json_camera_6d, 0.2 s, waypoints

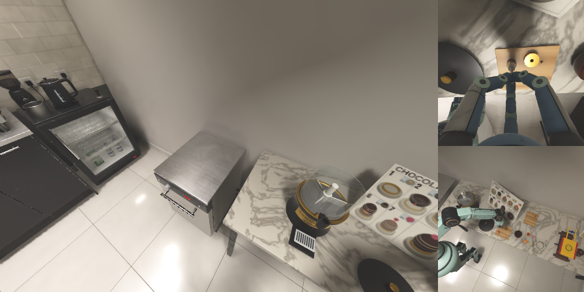R 768 501 420, -1 74 68, 41 62 -67, 0, tips 0 -6 145, 7 4 145, -9 5 146. Base. Camera 744, 0 -74 -68
{"arm": {"position": [0.768, 0.501, 0.420], "rotation": [0.910, -0.275, 0.311, 0.415, 0.618, -0.667], "gripper": 0.000, "thumb": [0.000, -0.006, 0.145], "index": [0.007, 0.004, 0.145], "middle": [-0.009, 0.005, 0.146]}, "base": [0.000, 0.000, 0.000]}

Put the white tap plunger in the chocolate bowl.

{"arm": {"position": [0.754, 0.471, 0.402], "rotation": [0.885, -0.309, 0.348, 0.466, 0.601, -0.649], "gripper": 0.004, "thumb": [0.000, 0.008, 0.137], "index": [-0.011, -0.005, 0.134], "middle": [0.010, -0.005, 0.133]}, "base": [0.000, 0.000, 0.000]}
